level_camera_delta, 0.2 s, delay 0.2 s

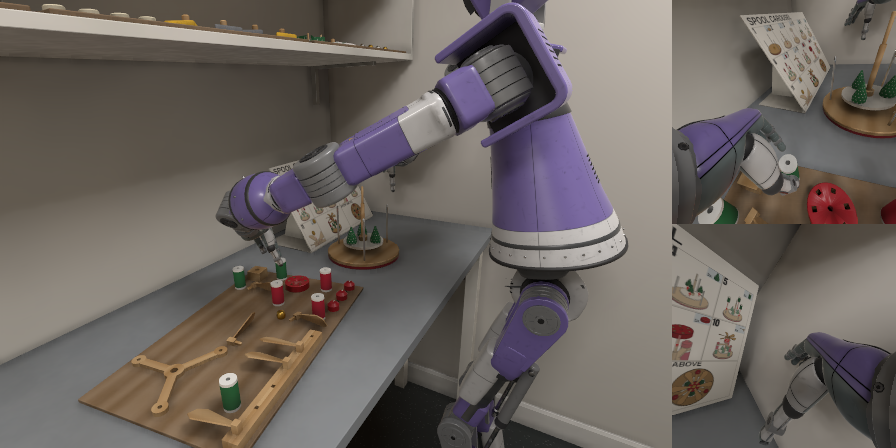R 184 329 1429, -5 91 42, -12 -42 90, 96, tips 15 -12 123, 21 106 124, 4 106 125, -13 107 122. L -173 428 973, 39 92 7, 19 0 -98, 27, tips 15 -18 124, 15 -75 126, 6 -44 74, -10 -40 66. Base. Camera 501, -1 33 94, 100 4 0

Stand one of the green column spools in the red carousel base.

R500500500t500500500i500500500r500500500 L500516500500500500501t500500500i500500500m500500500r500500500 B500500500
